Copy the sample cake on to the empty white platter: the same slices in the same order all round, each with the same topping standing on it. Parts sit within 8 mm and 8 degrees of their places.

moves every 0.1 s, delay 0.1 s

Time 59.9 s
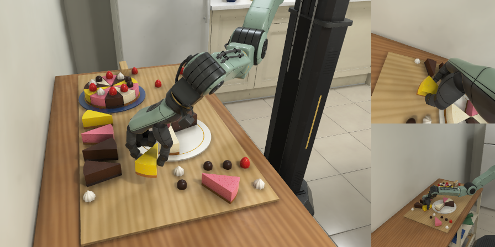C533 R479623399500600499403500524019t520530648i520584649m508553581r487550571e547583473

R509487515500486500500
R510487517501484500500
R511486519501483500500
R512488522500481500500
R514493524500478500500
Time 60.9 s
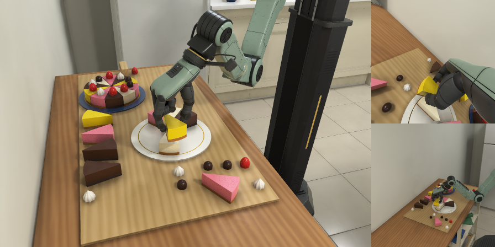C533 R495614424500600500417499444019t520530648i520584649m508553581r487550571e553613503

R521507535500466499500
R520511533501467499500
R516517527501474499500
R511524518500483498500t501503500i500496500m500500499
R506530509500491498500
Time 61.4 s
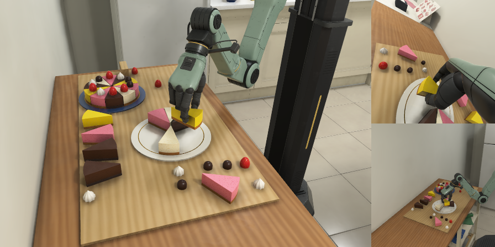C533 R505620441499600500460499408019t520530648i520584649m508553581r487550571e556622520

R501534503
R500528500t501505499i500495499
R500519500
R500509500
R500502500500500500500
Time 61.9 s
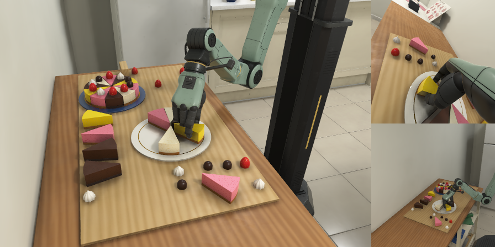C533 R506635443500600500465500406018t521531649i520583650m508553580r487550571e561625525

R500500500
hold
Rt500504499
R500501500t500502500i500498500
Rt500499500i500501500
R500501500
Rt500499500i500501500
R500500500t500499500i500501500
R500497500t500497500i500503500
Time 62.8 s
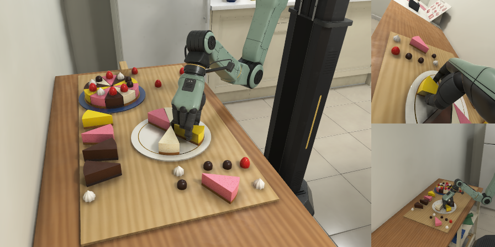C533 R506635443500600500465500406021t520529649i520585650m508553580r487550571e561625525

R500487500502500501500t500493500i500506500m500500502r500500502
R500477499505500501500i500506500m500500506r500499505
R497476496510499502500i500504500m500500507r500499506
R492480494515497503500t499498500i500501500m500500506r500499505
R478482489514492502500m500500504r500500503
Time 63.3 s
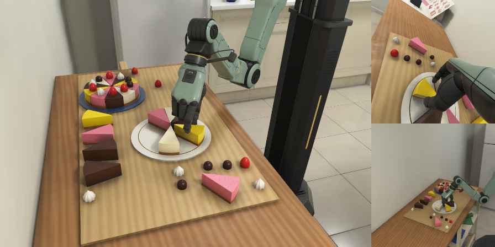C533 R505626442498599511466509407030t520522649i520591650m508552586r487549577e557621518

R460484484510486501500r500500502
R447488483502481501500m500500502
R441492484495479500500
R444496486492480500500
R449499488491482501500
